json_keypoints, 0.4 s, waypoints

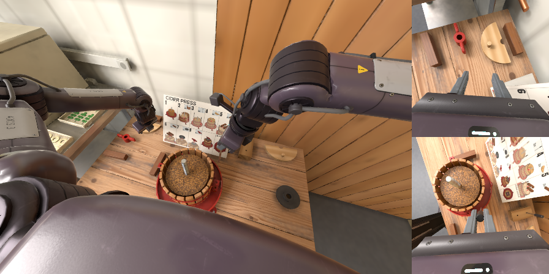R 372 43 1095, 8 31 -95, 98 -21 1, 13. L 487 486 877, 19 46 -87, 92 -39 -1, 50. Base. Camera 125 24 1472, 55 17 -81, 29 -96 0
{"right": {"points": [362.3, 5.9, 1208.9, 355.4, 46.3, 1094.9, 387.8, 39.5, 1095.4]}, "left": {"points": [464.8, 430.8, 981.4, 519.8, 472.4, 877.1, 454.9, 499.6, 877.4]}, "base": [0.0, 0.0, 0.000]}

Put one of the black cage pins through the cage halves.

{"right": {"points": [307.8, -3.0, 1190.7, 297.8, 34.9, 1076.9, 318.2, 34.8, 1076.9]}, "left": {"points": [510.6, 502.0, 948.4, 571.9, 539.4, 846.0, 510.4, 573.4, 845.7]}, "base": [0.1, 0.0, 0.000]}
